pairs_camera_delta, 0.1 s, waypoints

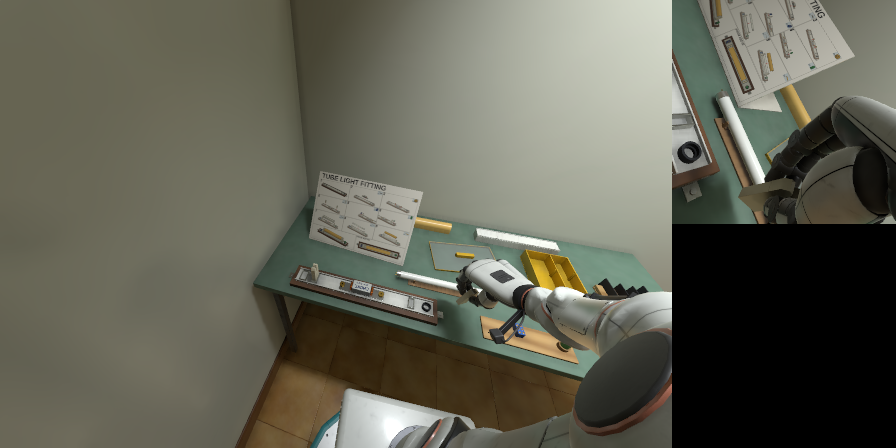R 402 210 696, 18 55 82, -30 -76 57, 7, tips 22 53 176, 34 81 178, 11 81 178, -14 61 79, -31 59 72. Base. Camera 752, 0 -75 -67

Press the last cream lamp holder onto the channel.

position x=-38 y=-5 z=+5 rotation rx=-1.3 ry=-8.7 rz=-10.4 grip=-7 thumb thumb_x=+5 thumb_y=+41 thumb_z=-20 index index_x=-4 index_y=-21 index_z=-9 middle middle_x=-3 middle_y=-21 middle_z=-11 ring ring_x=+0 ring_y=+0 ring_z=+0 little little_x=+1 little_y=+0 little_z=+0 | base forward=+0 left=+0 turn_left=+0.0
